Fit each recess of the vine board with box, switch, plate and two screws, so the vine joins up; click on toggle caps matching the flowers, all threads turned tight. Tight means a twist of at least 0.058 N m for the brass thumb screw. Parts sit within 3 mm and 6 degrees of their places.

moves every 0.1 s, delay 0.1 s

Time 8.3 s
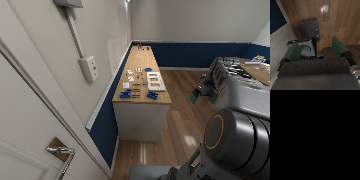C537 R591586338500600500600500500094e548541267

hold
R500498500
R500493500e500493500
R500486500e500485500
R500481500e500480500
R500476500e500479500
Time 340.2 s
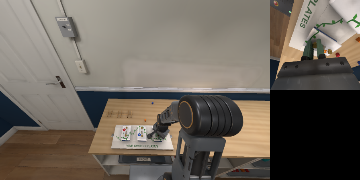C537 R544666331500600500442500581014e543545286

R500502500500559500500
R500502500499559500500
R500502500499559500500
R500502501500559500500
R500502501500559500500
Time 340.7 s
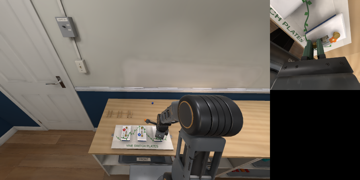C537 R544666331500600500547500588014e543545286

R500502500500559500500
R500502500500559500500
R500502501499560500500
R500502501499560500500
R500502501500560500500
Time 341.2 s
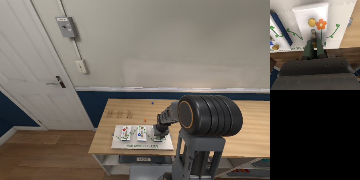C537 R544666331500600500600500496014e543545286

R500502501500559500500
R500502501500559500500
R501502500500559500500
R501502500500559500500
R500502500500559500500
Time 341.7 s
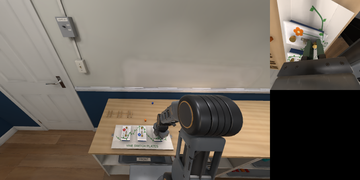C537 R544666331500600500539500408014e544545286

R500502500500559500500
R500502500500560500500
R500502500499559500500
R500502500499559500500
R500502500500560500500
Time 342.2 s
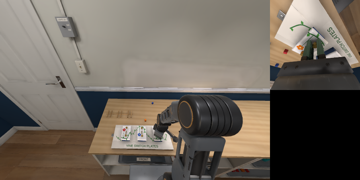C537 R544666331500600500435500424014e543545286

R500502500500555500500
R500502500500534500500
R500502500500513500500
hold
hold
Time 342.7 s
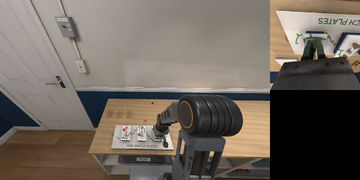C537 R544666331500600500402500479014e543545286

R500502500499500500510
R500502500499500500506
R500502500500500500500
hold
hold
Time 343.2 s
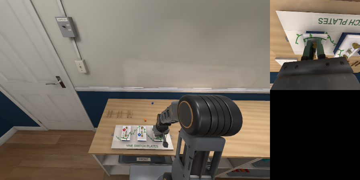C537 R544666331500600500402500479017e543545286

hold
R500498500
R500492500500497500500
R500487500500492500500
R500491500500476500500
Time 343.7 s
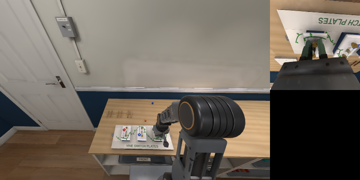C537 R544665331500600500403500476020e543545285

R500497500500459500500
R500500500500450500500
R500500500500446500500
R500500500500446500500
R500500500500445500500
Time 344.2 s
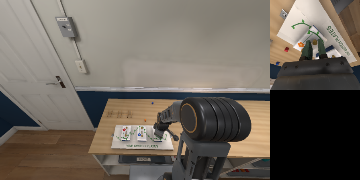C537 R544663331500600500454500411020e543544282

R500500500500446500500
R500500500500446500500
R500500500500445500500
R500500500500445500500
R501500500500445500500
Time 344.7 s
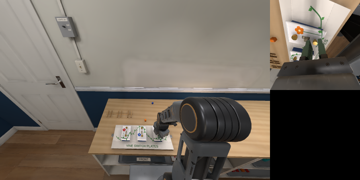C537 R544663331500600500553500415020e543544282

R501500500500445500500
R500500500500445500500
R500500500500445500500
R500500500500446500500
R500500500500446500500
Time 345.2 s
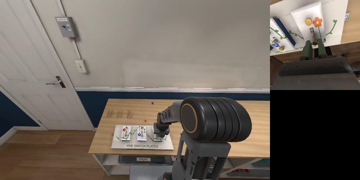C537 R544663331500600500600500504020e543544282

R500500500500445500500
R500500500500445500500
R500500500500446500500
R500500500500445500500
R500500500500446500500
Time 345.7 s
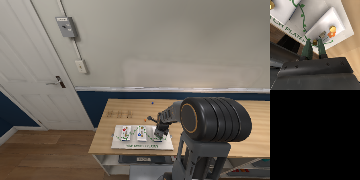C537 R544663331500600500547500588020e543544282

R500500500500445500500
R500500500500445500500
R500500500500445500500
R500500500500446500500
R500500500500446500500
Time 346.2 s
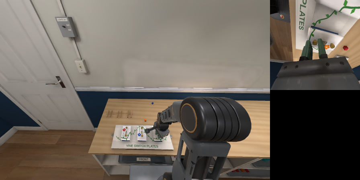C537 R544663331500600500447500585020e543544283

R500500500500449500500
R500501500500455500500
R500506500500471500500
R500512500500487500500
R500509500
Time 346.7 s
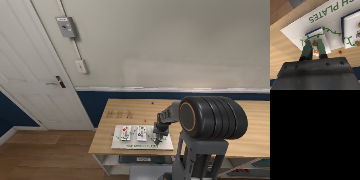C537 R544665331500600500403500525020e543545284

hold
hold
R500500500501500500480
hold
hold
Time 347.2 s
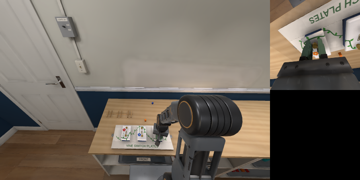C537 R544666331500600500403500524020e543545286

hold
hold
hold
R501500500500504500500
R501501500500525500500
R500501500500547500500
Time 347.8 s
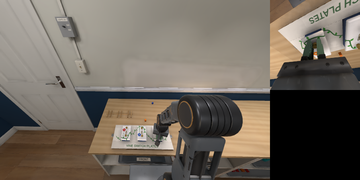C537 R544666331500600500403500526014e543545286

R500501500499557500500
R500501500499559500500
R500502500500559500500
R500502500500559500500
R500502500500559500500
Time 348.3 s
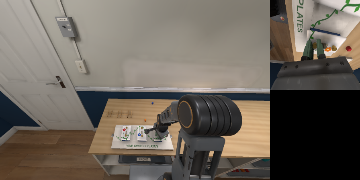C537 R544666331500600500472500596014e543546286

R500502500500559500500
R500502500500559500500
R500502500500559500500
R500502500500559500500
R500502500500558500500
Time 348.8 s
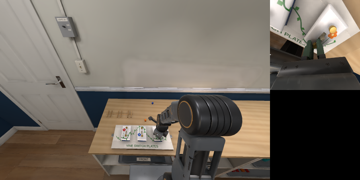C537 R544667331500600500574500567014e543546286

R500502500500559500500
R500502500500559500500
R500502500500559500500
R500502500500559500500
R500502500500559500500
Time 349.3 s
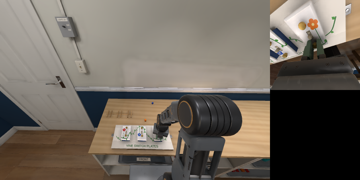C537 R544667331500600500593500463014e543546286

R500502500500559500500
R500502500500559500500
R500502500500559500500
R500502500500559500500
R500502500500559500500
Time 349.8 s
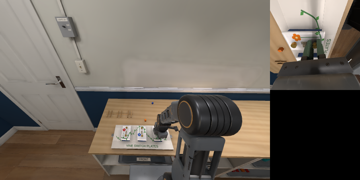C537 R544667331500600500507500400014e543546286

R500502500500560500500
R500502500500559500500
R500502500500558500500
R500502500500555500500
R500502500500535500500
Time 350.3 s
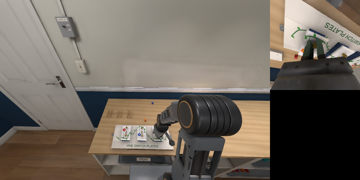C537 R544667331500600500413500450014e543546286

hold
R500502500500502500500
hold
hold
R500502500500499500510
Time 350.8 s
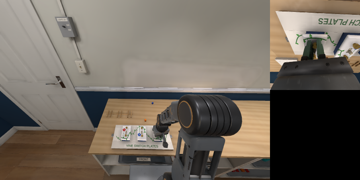C537 R544667331500600500402500479014e543546286

R500502500500499500506
hold
hold
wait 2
R500498500
R500492500500498500500
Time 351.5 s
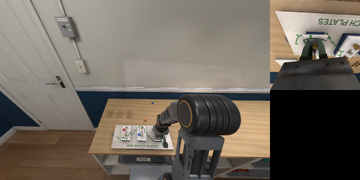C537 R544667331500600500402500479020e543546287

R500486500500493500500
R500489500500477500500
R500496501500460500500
R500500500500450500500
R500500500500446500500
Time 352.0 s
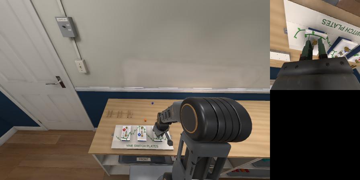C537 R544663331500600500415500447020e543544282

R500500500500445500500
R500500500500445500500
R500500500500445500500
R500500500500445500500
R500500500500445500500
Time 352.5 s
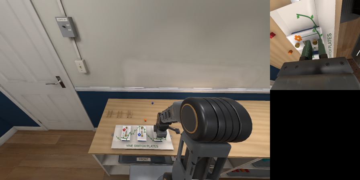C537 R544663331500600501503501400020e543544282

R500500500500444500500
R501500500500446500500
R501500500500445500500
R500500500500445500500
R500500500500445500500
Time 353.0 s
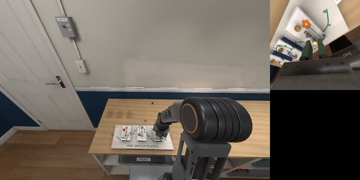C537 R544663331500600500588500452020e543544282

R500500500500446500500
R500500500500445500500
R500500500500444500500
R500500500501445500500
R500500500501445500500
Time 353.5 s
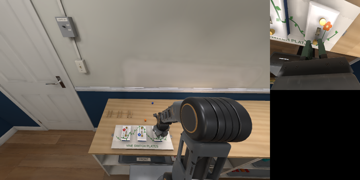C537 R544663331500600500585500553020e543544282

R500500500500445500500
R500500500500445499500
R500500500500445500500
R500500500500445500500
R500500501501445500500
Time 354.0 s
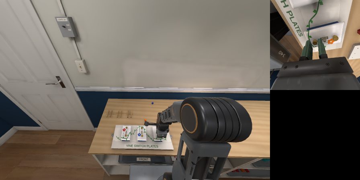C537 R544663331500600500496500600020e543544282

R500500500501445500500
R500500500500446500500
R500500500500450500500
R500501500500456500500
R500507500500472500500
